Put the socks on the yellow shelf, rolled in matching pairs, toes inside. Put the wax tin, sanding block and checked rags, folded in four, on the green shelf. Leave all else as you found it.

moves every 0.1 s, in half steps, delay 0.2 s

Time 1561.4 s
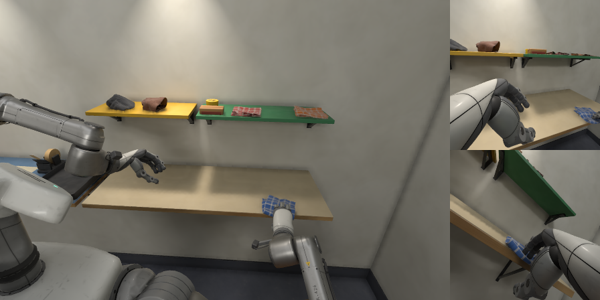C525 R555658426517573566518432571059t512513634i524589635m506589636r488589631e555656291 L444602421565575514493524403041t514478634i525420635m507420635r489420631e330538392

R498498491
R499494494m500499500
R500488498500498500500m500499500
R500484500
R500484500500498500500
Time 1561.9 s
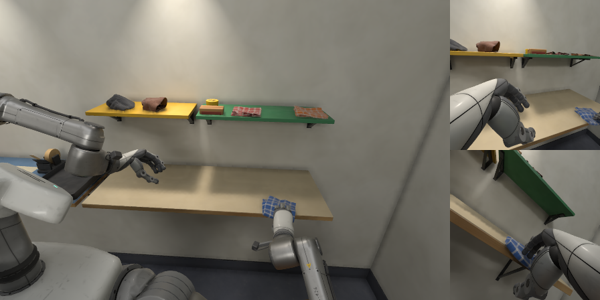C525 R554658425517573566517432571060t512513634i525589635m507589635r488589631e554656289 L444602421565575514493524403041t514478634i525420635m507420635r489420631e330538392

hold
Rm499500500
hold
R498496498
R498496500t500501500i500498500m500499500r500498500
R501496506500498500500t501505500i500495500m500495500r500495500
R503496513t501508500i500492500m500492500r500491500
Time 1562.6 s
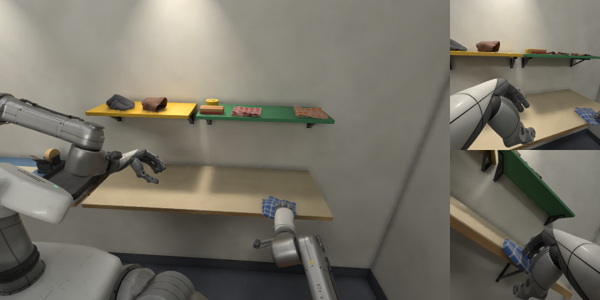C525 R555655425516573566517432571059t512513634i524589635m506589635r488589631e556653289 L444602421565575514493524403041t514478634i525420635m507420635r489420631e330538392

R505496515500498500500t502511500i500490500m500489500r500490500
R505496515t502511500i500489500m500489500r500489500
R505494515502498500500t500503499i500498500m501500500r500495500
R503492517502496498500t501514497i500492499m500497499r500495500
R501492515t500499500i500499500m500498500r500499500
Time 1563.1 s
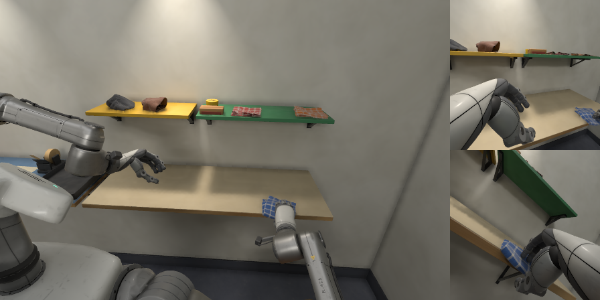C525 R556655429514573566516432572034t514525634i524576635m506576635r488576631e558650293 L444602421565575514493524403041t514478634i525420635m507420635r489420631e330538392

R501494513500498500500t500501501i500497501r500499500
R500494510t499500500i500499500m500500501r500498500
R498492508t501516496i499491498m500497499r500496500
R499494506t503527491i499485495m500493497r500495500
R499496504t501518495i499490497m500495498
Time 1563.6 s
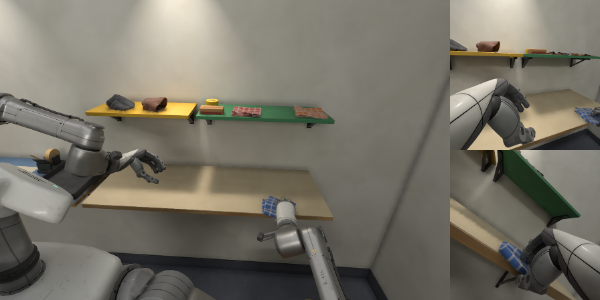C525 R557654433513573567514432572028t515529634i524572635m506574635r489573631e560648296 L444602421565575514493524403041t514478634i525420635m507420635r489420631e330538392

Rt500508498i500498500m500498500r500497500
Rt499501501i500504502m500502502
Rt499499501i501504502r500498500
Rt499500501r500498500
Rt499500500r500498500
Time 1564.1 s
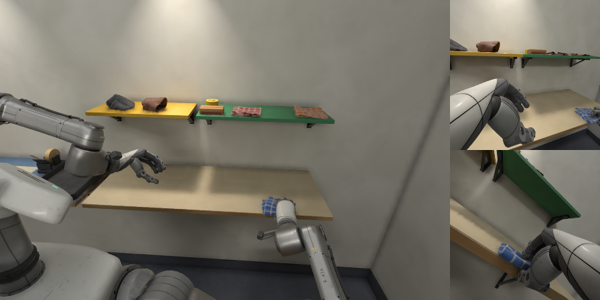C525 R557653433513573567514432572015t516536633i524565634m506570634r489568631e560647297 L444602420565575514493524403041t514478634i525420635m507420635r489420631e330538392

R498500502r500498500
Rt500499500i500501500
R498498500t500504499i500499500m500499500
R498496498t500505499
R497494493t500505499
R498492491t500504499
R497492493t500504500
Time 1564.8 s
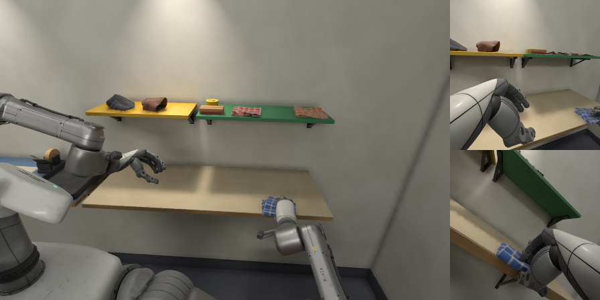C525 R557653433513573567514432572017t516535633i525566634m506570635r489565631e560647297 L444602421565575514493524403041t514478634i525420635m507420635r489420631e330538392

R497492495500500500500t500502500i500499500m500499500
R497494495498500500500t500503500i500498500r500499500
R497496495t500504499i500497500m500498500
R497496495498500502500t500505498i499496499m500498499r500498500
R497496495498500502500t500506498i499496499m500497499
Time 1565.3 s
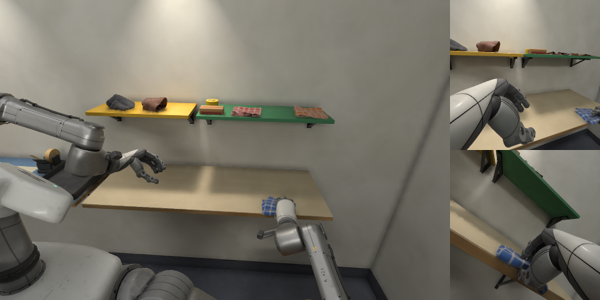C525 R557652432513573567514432572011t517539633i525564634m506569635r489565631e560646296 L444602421565575514493524403041t514478634i525420635m507420635r489420631e330538392

R496496497496500499500t500506499i499496499r500498500
R498496498t500506499m500498500
R498494498498500500500t500506498i500496499m500498500
Rt500508497i500494498m500497500r500498500
Rt500508497
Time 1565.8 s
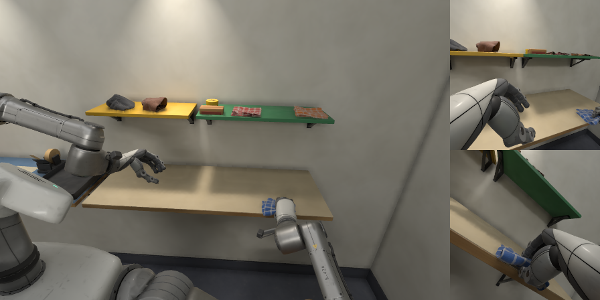C525 R556652432513575565514434574004t518544632i524562634m506566634r489562631e561644296 L444602421565575514493524403041t514478634i525420635m507420635r489420631e330538392

Rt500508497i499494498m500497499
Rt500508497
Rt500508497i499493498
R498492500t500508497
R498486502498500502500t500508497
R497482505496500501500t500508497m500497500r500499500
R499480506496500501500t500509497
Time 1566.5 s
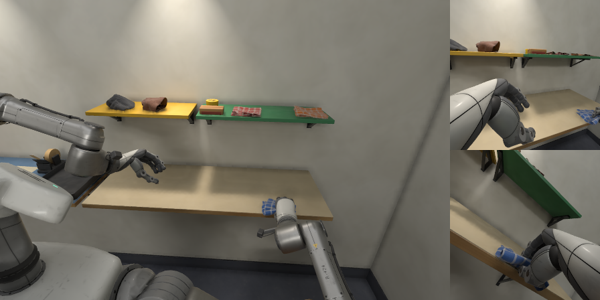C525 R556651432513576564514434574002t518545632i525561634m506564634r489561631e562642296 L444602421565575514493524403041t514478634i525420635m507420635r489420631e330538392

R499476506496500501500t500509497
R498474508496500501500t500509497r500499500
R498472508494500501500t500509497i499493498m500497499
R498472508494500501500t500509497
R498468510494500501500t500510497r500499500
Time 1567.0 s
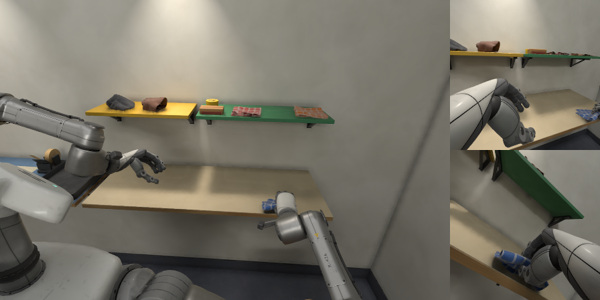C525 R556646434512579561515438577001t518545632i525561635m506563635r489560631e565635300 L444602421565575514493524403041t514478634i525420635m507420635r489420631e330538392

R497466514494500501500t500510497i499492498m500497499
R499460516492500500500t500510496i499492497r500499500
R499458516492500500500t500511496i499491497m500496499r500499500
R497456516492502500500t501511496
R495454513492502500500t501511496r500499500
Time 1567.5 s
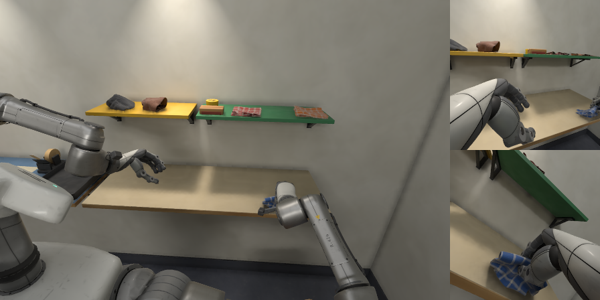C525 R556637437511583555516444581001t518545632i525561635m507563635r489559631e567623306 L444602421565575514493524403041t514478634i525420635m507420635r489420631e330538392

R496454509492500500500t501511496
R497456505492500498500t501511496r500499500
R497454504494500499500t501511496
R496452501494500501500t501511496
R494452499494502501500t501511496
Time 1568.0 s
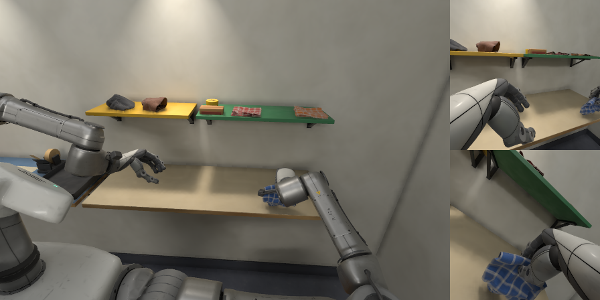C525 R556626440512587548516450585001t518544633i525561635m507563635r489558631e568610312 L444602421565575514493524403041t514478634i525420635m507420635r489420631e330538392

R494452499494502501500t501511496
R494452499494500499500t501511496
R496454499494500499500t501511496
R496458497494500501500t501511496
R496462497494500501500t501511496
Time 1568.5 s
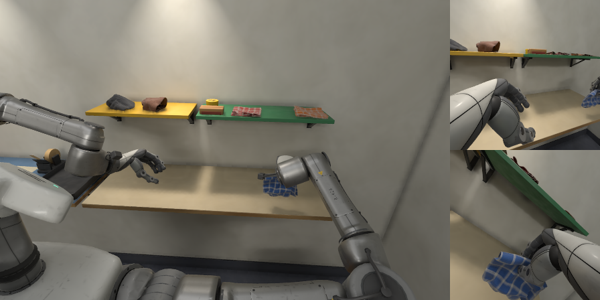C525 R555614440511589543517455588001t518544633i525561635m507563635r489557631e567600316 L444602421565575514493524403041t514478634i525420635m507420635r489420631e330538392

R496470499t501511496
R496478499498500500500t501511496
Rt501511496
Rt501512496
Rt501512496
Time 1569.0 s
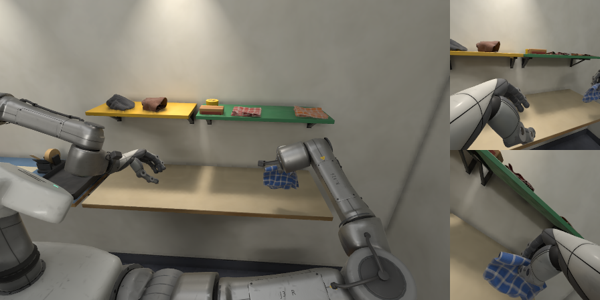C525 R555607440511591539517459590001t518544633i525561635m507563635r489557631e566595317 L444602421565575514493524403041t514478634i525420635m507420635r489420631e330538392

Rt501512496i498491497
Rt501512496m499496498r500499500
Rt501512495m499495498
Rt501512495
Rt501512495
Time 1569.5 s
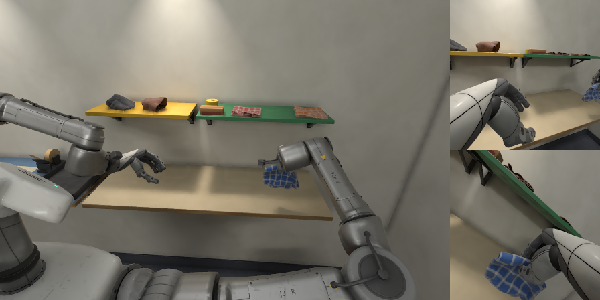C525 R555607440511591540517459590001t518545633i525561635m506563635r489557631e566595317 L444602421565575514493524403041t514478634i525420635m507420635r489420631e330538392

Rt501512495
Rt501512495
Rt501512495
Rt501512496
Rt501512496
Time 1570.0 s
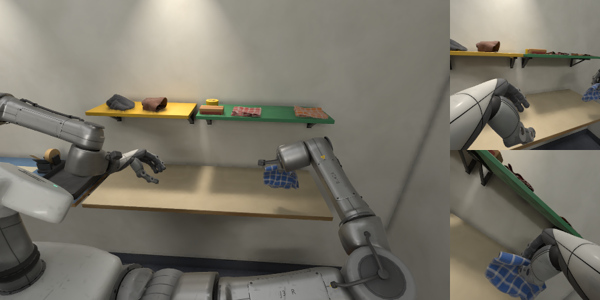C525 R555607440511591540517459590001t518544633i525561635m506562635r489557631e566595317 L444602421565575514493524403041t514478634i525420635m507420635r489420631e330538392

R496496497t501512496
R497414477t501513495
R495290446500502500500t501513495
R492364461t501514495i498489496m500495498
R494588519t501518493i498487495m500494498
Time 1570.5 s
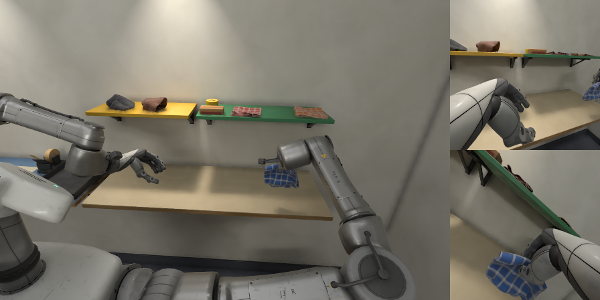C525 R555596438511591540518459590001t518544633i525561635m506562635r489557631e565590318 L445602421565575514493524403041t514478634i525420635m507420635r489420631e330538392

R504606528t502521491i497485494m500493497
R503408476t503525489i497483493m500492497
R493390468t503528487i496481492m500491496r500499500
R486586516t504531484i496479491m500490495e506522493
R500662539t504531484m499489495e510544490
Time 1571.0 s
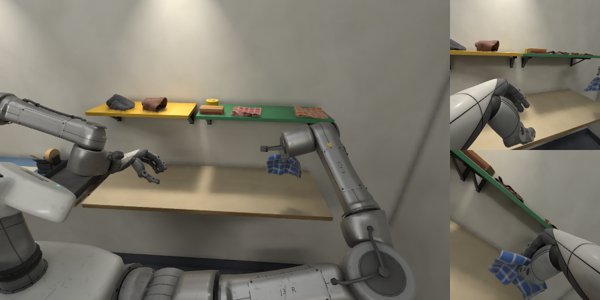C525 R556582435511591540518458589000t518545633i525561636m506562635r489557631e565589319 L445603421565575514493524403041t514478634i525420635m507420635r489420631e331538392

R505556513t504531484i498478490r500499500e503514495
R499466487500498500500t504531484
R491462486t504531484m500489495
Rt502522489i490487494m500491496r500499500
Rt501515494i491491496m500493497
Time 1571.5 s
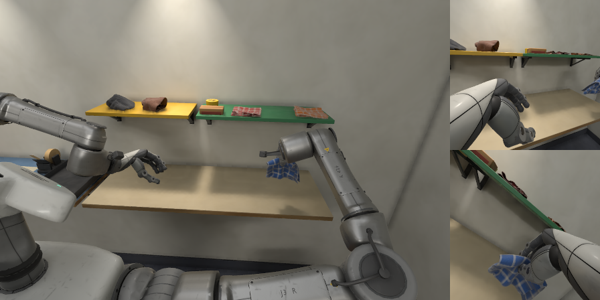C525 R555597438511591539517459590000t518547632i532557635m506562635r489555632e566593318 L444602421565575514493524403041t514478634i525420635m507420635r489420631e330538392

Rt501511496i492492497m500494498
Rt501511496i496488496
Rt501512496
Rt501512496
Rt501513495
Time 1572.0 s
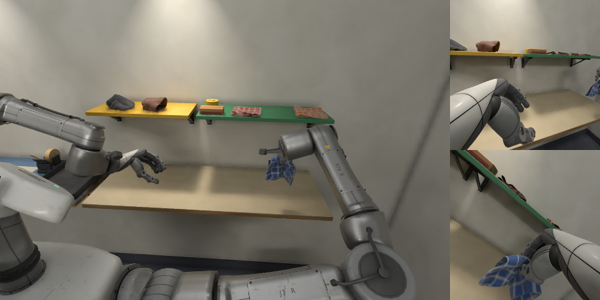C525 R555597438511591539517459590000t518546633i526561636m506561635r489555632e566593318 L444602421565575514493524403041t514478634i525420635m507420635r489420631e330538392

R498498498t501513495r500499500
Rt501513495
Rt501513495
Rt501513495
Rt501513495
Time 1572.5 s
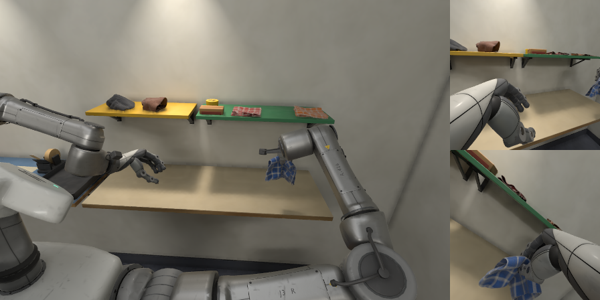C525 R555597438511591539517459590000t518546633i526561636m506561636r489554632e566593318 L444602421565575514493524403041t514478634i525420635m507420635r489420631e330538392

Rt501513495
Rt501513495
Rt501513495
Rt501513495
Rt501513495
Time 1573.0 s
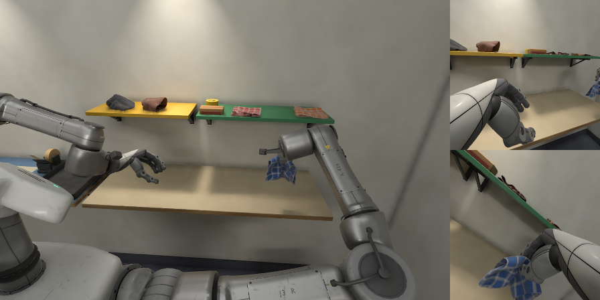C525 R555597438511591539517459590000t518546633i526561636m506561636r489554632e566593318 L444602421565575514493524403041t514478634i525420635m507420635r489420631e330538392

Rt501513495
Rt501513495
Rt501513495
Rt501513495
R498492498t501513495 L498492498
R498484498t501513495e500484500 L498484498e502488502
R496474497t501513495e500474500 L496476497e504476503
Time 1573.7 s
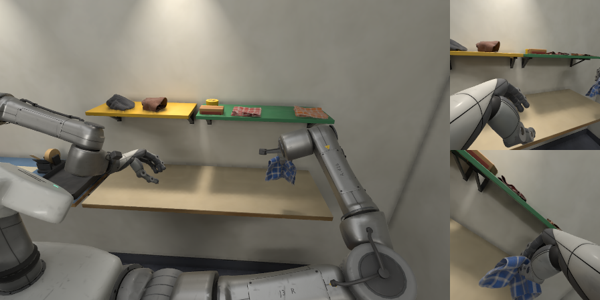C525 R555597438511591539517459590000t518546633i526561636m506561636r489554632e566593318 L444602421565575514493524403041t514478634i525420635m507420635r489420631e330538392

R496466497t501513495e500464500 L496468497e503468505
R496460497t501513495e500458500 L498460498e502464502
R498450498t501513495e498454502 L498450498e500460500
R498446498t501513495e498452502 L496446497e498458498
R496450497t501513495e498452502 L496452497e500458500
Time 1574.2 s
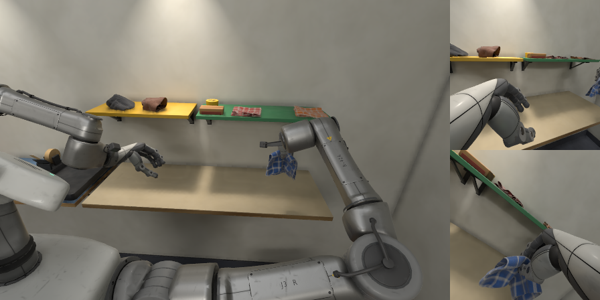C525 R555589438511591539517459590000t518546633i526561636m506561636r489554632e566584318 L444594421565575514493524403041t514478634i525420635m507420635r489420631e330529392

R496454497t501513495e500454500 L498456498e504458503
R496456497t501513495e500456500 L498458500e504458503
R498454498t501513495e500454500 L498456500e504458503
R496454497t501513495e500454500 L496456497e502458502
R496452497t501513495e500454500 L496454497e502458502
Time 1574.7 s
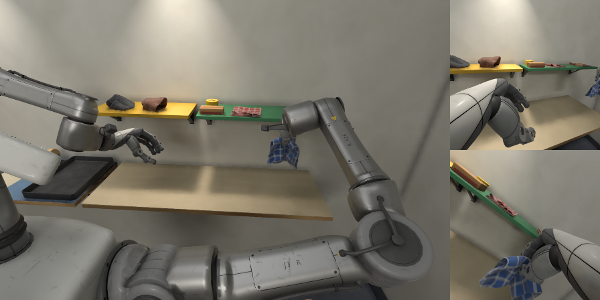C525 R555577438511591539517459590000t518546633i526561636m506561636r489554632e566572318 L444581421565575514493524403041t514478634i525420635m507420635r489420631e330517391

R496456497t501513495e500456500 L498456498e504460503
R498458498t501513495e500458500 L498460498e503462505
R498456498t501513495e500456500 L498458498e504460503
R498456498t501513495e500456500 L496458497e504458503
R496454497t501513495e500454500 L496456497e502458502
